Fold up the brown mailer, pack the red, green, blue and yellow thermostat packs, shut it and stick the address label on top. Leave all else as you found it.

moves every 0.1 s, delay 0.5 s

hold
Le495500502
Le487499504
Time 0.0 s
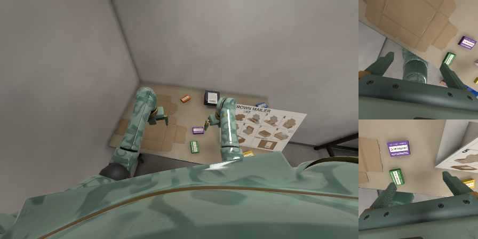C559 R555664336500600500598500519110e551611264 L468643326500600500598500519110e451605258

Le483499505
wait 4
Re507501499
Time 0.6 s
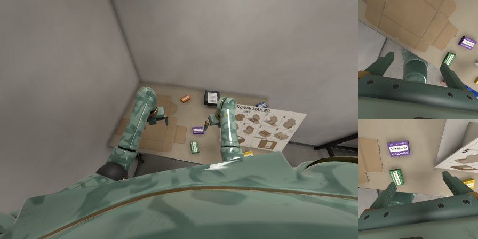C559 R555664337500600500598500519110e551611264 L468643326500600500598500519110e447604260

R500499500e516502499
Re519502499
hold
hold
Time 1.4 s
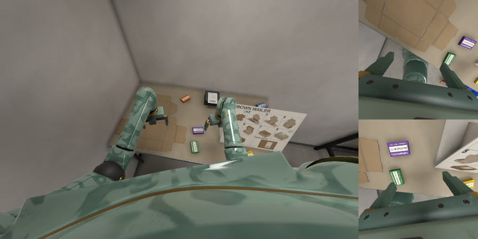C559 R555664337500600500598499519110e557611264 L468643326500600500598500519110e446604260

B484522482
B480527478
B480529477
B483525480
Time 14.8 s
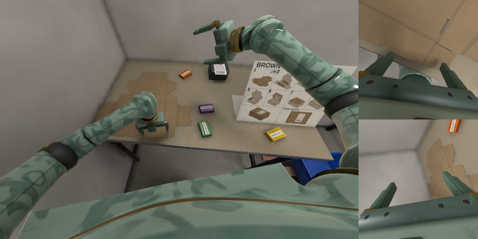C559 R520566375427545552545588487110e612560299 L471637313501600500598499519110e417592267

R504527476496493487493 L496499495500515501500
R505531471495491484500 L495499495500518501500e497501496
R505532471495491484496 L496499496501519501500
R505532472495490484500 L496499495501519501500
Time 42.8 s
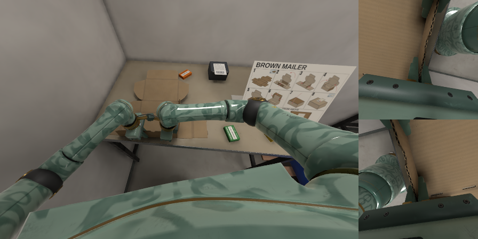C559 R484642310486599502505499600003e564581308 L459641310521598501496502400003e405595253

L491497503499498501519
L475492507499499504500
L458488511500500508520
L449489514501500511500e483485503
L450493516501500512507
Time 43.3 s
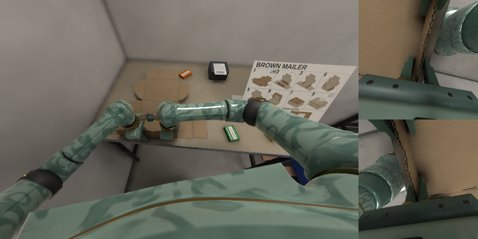C559 R484642310486599501505499600003e564581308 L458642309521598500497501400024e404595252

L463497520500500510500
L479500524500500507500
L497501526
L509501525
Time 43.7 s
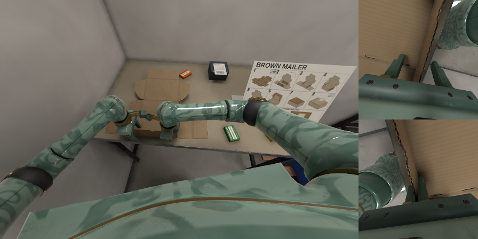C559 R484642310486599502505499600003e564581308 L443638313511599500498500400063e398590254

L518500521
L524500517
L528500511500500499500
L529500504500500497500
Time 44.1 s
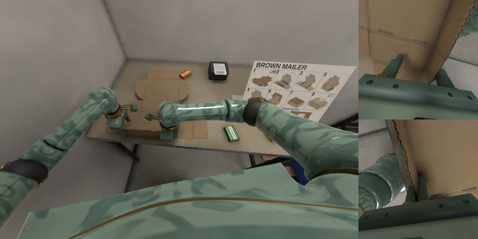C559 R484642310486599502506499600003e564581308 L433638322500600500498500400071e399587259

L530500495500500493500
L527500488500499490500
L519500486500499492500
L510498489500500495513e499507492
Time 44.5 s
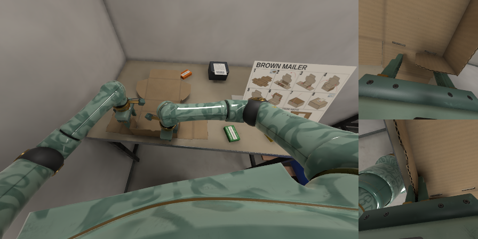C559 R484642310486599502507499600003e564581308 L440638329500600500498500400071e405587266

L504487507500500500500
L500473525499500504516
L492463534500500508500
L485464532500500509505
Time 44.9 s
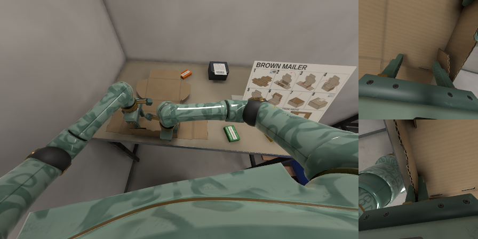C559 R484642310486599502506499600003e564581308 L452638327510599500498500400070e409589266

L475481529500500502500
L466501527500500493503
L461514525500500488500
L460519523500500486504
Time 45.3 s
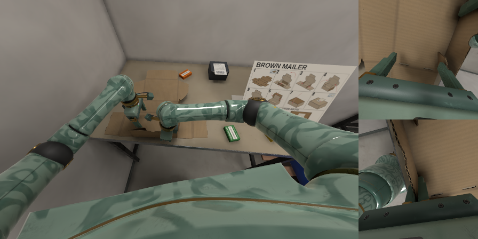C559 R484642310486599501505499600003e564581308 L452630332509600500498500400098e411587270

L460521523500500486500
L463520521500500488500
L477512513500500493500
L491505505
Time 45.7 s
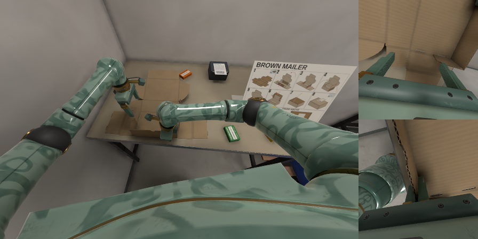C559 R484642310486599502505499600003e564581308 L439625345512599499497500400106e411578278

hold
hold
hold
hold
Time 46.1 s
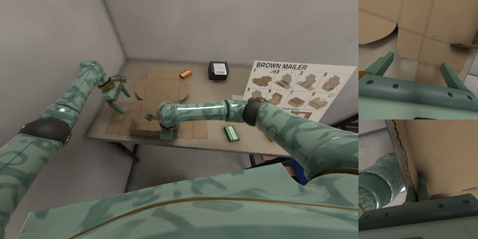C559 R484642310486599502505499600003e564581308 L425632353528596498497499400110e413574281

L503511501
R501509500 L507521502500501500500
L509525503
L508522502500501500500
L505508494
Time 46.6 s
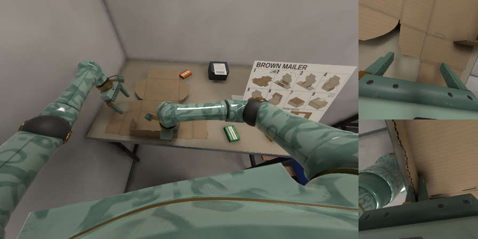C559 R484642310486599502505499600003e564581308 L424633353529596499497500400110e413573283

L502492485501500500486
L501482482
L505480481499501500489
L512481484498502501500
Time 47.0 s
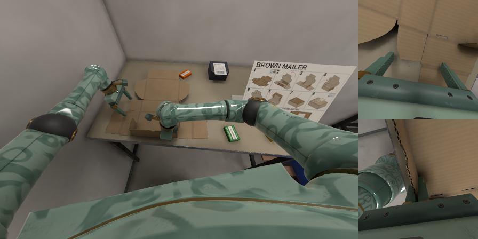C559 R484642310486599502505499600003e564581308 L426640354529596499496500400110e418573285

L516484488498502503496
L520489493499501505500
L523495496499501507494
R501506501 L526500497500501508500
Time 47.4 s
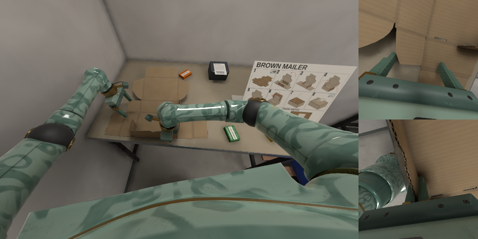C559 R485643309486599501505500600003e564581308 L428637350529596501497502400098e413578278

L526502498500500509487
L525504499500500510500
R501506500 L524506501500500510493
L521512502501500509500
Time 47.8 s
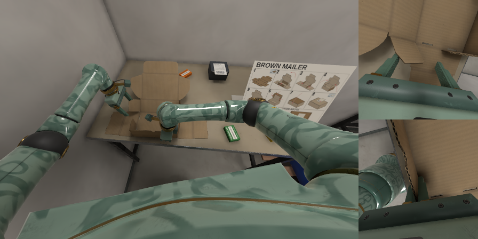C559 R484643310486599501505500600003e564581308 L435630345523597500496501400079e410581275

L517518502501500508496
L514523502
L510522501
L504501498
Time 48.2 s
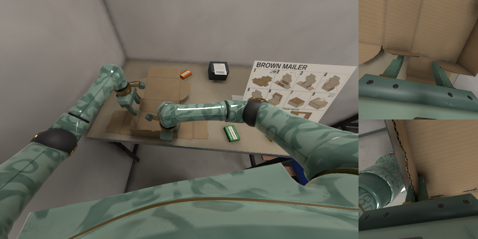C559 R484643310486599501506499600003e564581308 L446631345509600500496500400059e417581278

L499476496500501500511
L495463497
L493461500499500500518
L492461502
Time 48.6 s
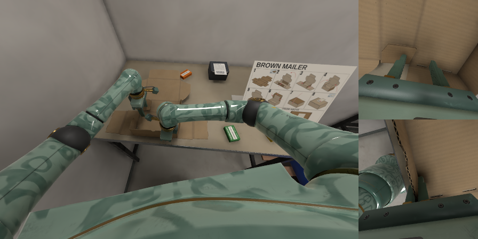C559 R484643310486599501506499600003e564581308 L453639346500600500496500400055e425583280

L490465506500500500530
L481483520
L474505531
L481527523
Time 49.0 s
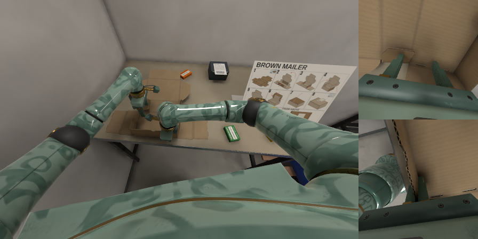C559 R484643310486599502506499600003e564581308 L452630344500600500496500400079e421580281

L492537506500500500500
L498525491
L498505483500500499500
L498492480500500496500
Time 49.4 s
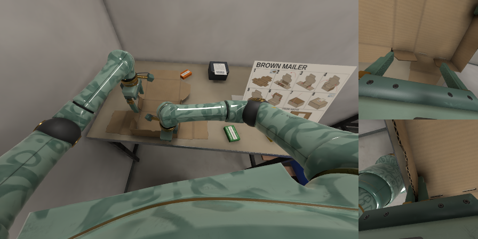C559 R484643310486599502506499600003e564581308 L448619348499600501496501400110e419575284

L498489480500500494497
L498492479499500494500
L499494478498500494492
L499496477498500493500e484510483
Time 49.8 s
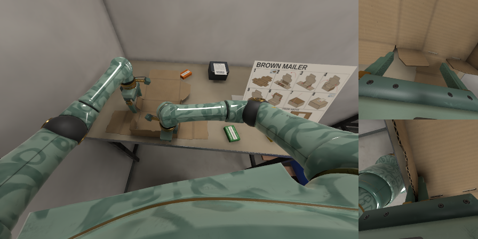C559 R484643310486599501506499600003e564581308 L442630351500600500496500400110e420578282

L498500476498500492479
L498504477499500492500
L499507479499500492484
L500510483499500494500
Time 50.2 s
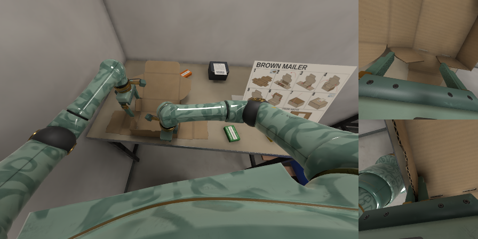C559 R484643310486599501506499600003e564581308 L442625343508600501496501400100e411581276

L501511487
L505508492
L509507494499500500504
R500503501 L511508496
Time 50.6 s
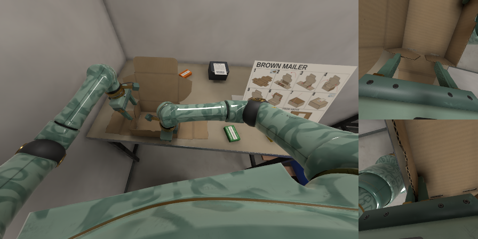C559 R484643310486599501506499600003e564581308 L442625334517599501496502400080e406584269

R500501502 L510510496
R500500502
hold
hold
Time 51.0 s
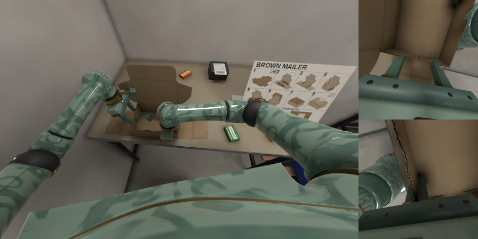C559 R484643310485599502505499600003e564581308 L443626330522597502496502400063e404587264

R500498502500501499510 L503508497
R501496502500501499523 L504508496
R501495501500500499500 L504508497
R501492501
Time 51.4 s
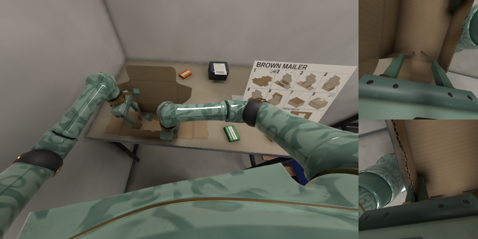C559 R484643310485599500505500600003e564581308 L446627329523597501496502400066e404588264

R501475502
R503457503500500500505
R505452504500501500500
R509458504500505500504
